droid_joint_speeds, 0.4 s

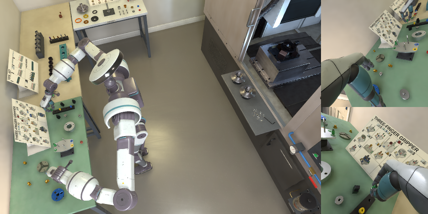R joints 59 69 -71 107 64 -41 14, 627 -341 98, 0 0 -100, 89 46 0, 0, tips 21 45 153, 24 73 154, 9 54 82. L joints 41 77 -45 122 71 -51 8, 542 328 196, 1 0 -100, -82 57 -1, 119, tips 21 14 152, 30 -130 154, 6 -130 154. Torso joints 568. Base. Camera -76 993 1805, -11 -52 -84, -96 28 -5

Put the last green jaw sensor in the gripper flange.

[0.00, -0.29, 0.11, 0.31, -0.64, -0.56, 1.00, 1.00, 0.000, 0.000, 0.000, 0.000, 0.000, 0.000, 0.000, 0.003, -0.005, 0.00, 0.00, 0.00, 0.00, 0.00, 0.00, 0.00, 0.00, 0.000, 0.000, 0.000, 0.000, 0.000, 0.000, 0.000, 0.000, 0.000, 0.000, 0.000, 0.000, 0.000]
